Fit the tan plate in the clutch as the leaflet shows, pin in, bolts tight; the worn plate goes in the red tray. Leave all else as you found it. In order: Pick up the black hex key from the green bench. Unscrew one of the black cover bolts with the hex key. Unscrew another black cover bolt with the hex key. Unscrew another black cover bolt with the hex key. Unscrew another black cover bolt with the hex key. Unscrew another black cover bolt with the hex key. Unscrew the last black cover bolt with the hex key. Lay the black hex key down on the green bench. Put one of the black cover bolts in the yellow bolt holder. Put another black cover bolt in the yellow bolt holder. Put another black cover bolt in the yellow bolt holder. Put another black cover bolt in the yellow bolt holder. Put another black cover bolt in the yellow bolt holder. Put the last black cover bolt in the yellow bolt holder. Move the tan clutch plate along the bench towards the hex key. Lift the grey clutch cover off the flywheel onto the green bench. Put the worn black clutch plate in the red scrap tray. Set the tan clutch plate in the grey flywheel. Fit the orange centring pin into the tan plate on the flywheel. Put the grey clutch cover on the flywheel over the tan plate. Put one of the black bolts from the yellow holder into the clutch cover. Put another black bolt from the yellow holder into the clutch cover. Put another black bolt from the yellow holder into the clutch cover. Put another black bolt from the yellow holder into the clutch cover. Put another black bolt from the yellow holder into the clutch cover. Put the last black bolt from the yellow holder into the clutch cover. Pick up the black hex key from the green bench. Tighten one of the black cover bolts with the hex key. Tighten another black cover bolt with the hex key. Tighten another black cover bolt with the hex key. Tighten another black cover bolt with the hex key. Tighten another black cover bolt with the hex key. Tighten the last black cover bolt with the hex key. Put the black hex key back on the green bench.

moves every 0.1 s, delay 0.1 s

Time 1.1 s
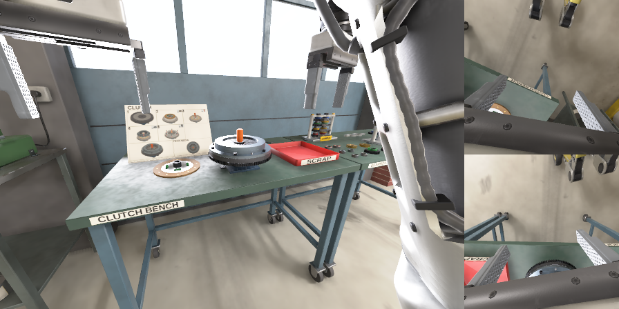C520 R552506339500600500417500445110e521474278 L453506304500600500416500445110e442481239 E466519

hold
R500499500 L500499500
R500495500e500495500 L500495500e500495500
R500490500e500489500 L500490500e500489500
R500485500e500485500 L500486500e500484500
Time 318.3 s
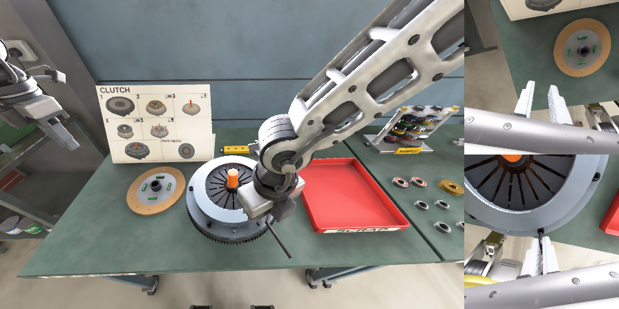C545 R517589284501600498589500546005e557475279 L395568324500600500594500465024e374534258 E500545

hold
hold
hold
R500501501
R500502501
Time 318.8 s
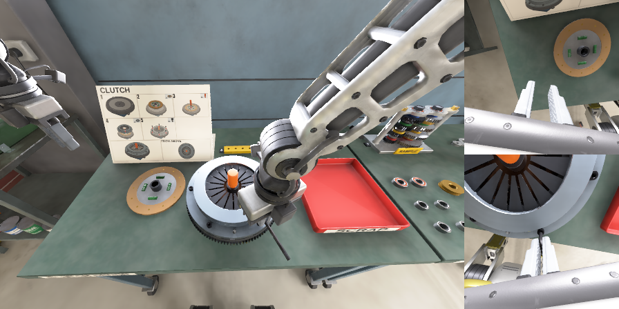C545 R517590284500600500590500544005e556474278 L395568324500600500594500465024e374534258 E500545

R500503501500494500500
R501502500500488500500
R501500500499486500500
R501500500499486500500
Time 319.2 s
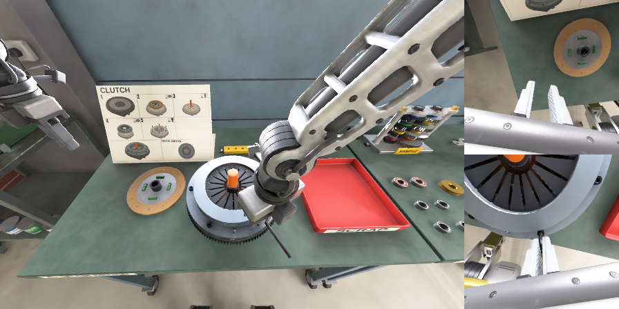C545 R517590285500600500584500554005e557476280 L395568324500600500594500465024e374534258 E500545

R501501500500489500500
R500501500500493500500
R500500500500495500500
R501500500500495500500
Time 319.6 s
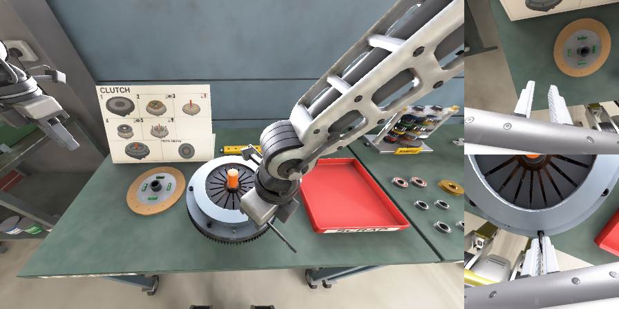C545 R517590285500600499575500566005e559477281 L395568324500600500594500465024e374534258 E500545

R501500500500495500500
R500501500500495500500
R500501500500491500500
R501500501500487500500
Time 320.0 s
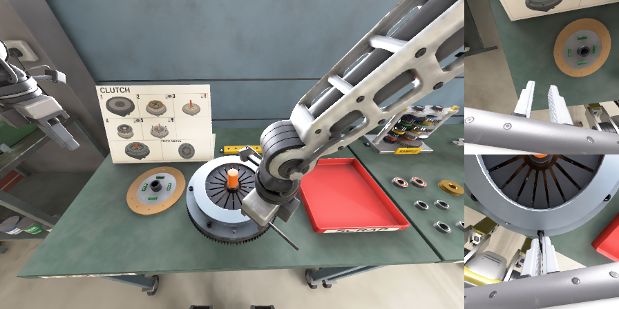C545 R517590285500600500569500572005e560477281 L395568324500600500594500465024e374534258 E500545

R501501501500486500500
R501501501500486500500
R500500500500489500500
R500500500500493500500
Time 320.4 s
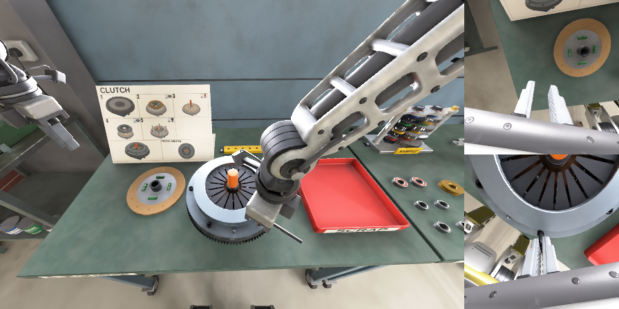C545 R518591285500600500553500585005e563479283 L395568324500600500594500465024e374534258 E500545

R500500500500495500500
R500500501500496500500
R500500501500496500500
R501500500500494500500
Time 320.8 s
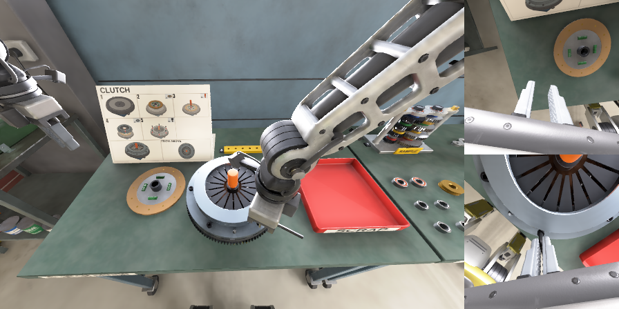C545 R518591285500600500546500589005e563480283 L395568324500600500594500465024e374534258 E500545

R501500500500491500500
R501500500500488499500
R500500501500490499500
R500500501500493500500
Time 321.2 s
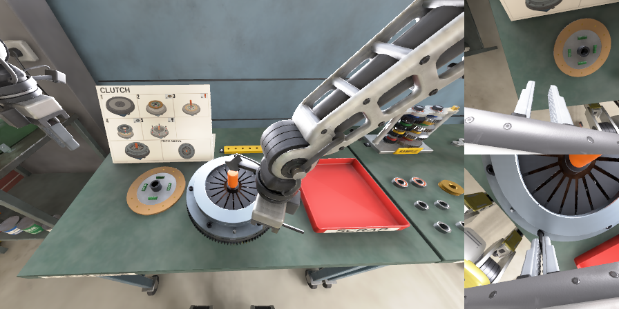C545 R518591285500600500533500595005e565481284 L395568324500600500594500465024e374534258 E500545

R500500500500495500500
R501500500500495500500
R500500500500495500500
R500500500500501500500
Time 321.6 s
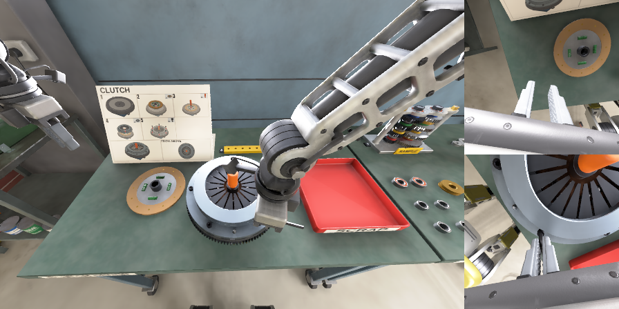C545 R518591286500600500525500597005e566482285 L395568324500600500594500465024e374534258 E500545

hold
hold
hold
hold
R500497500500502500500
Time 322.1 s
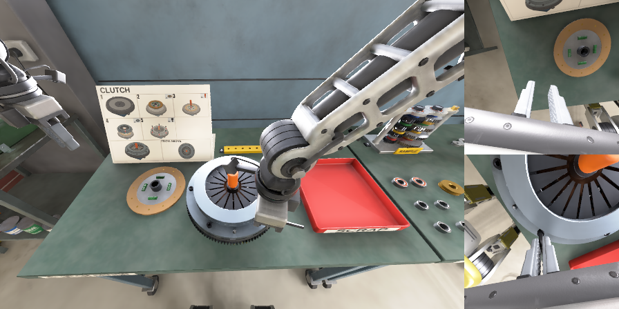C545 R518591286500600500526500596005e565482285 L395568324500600500594500465024e374534258 E500545

R500494499500507500500
R499495498500526500500
R499499498500546500500
R498501498500555500500e476484486
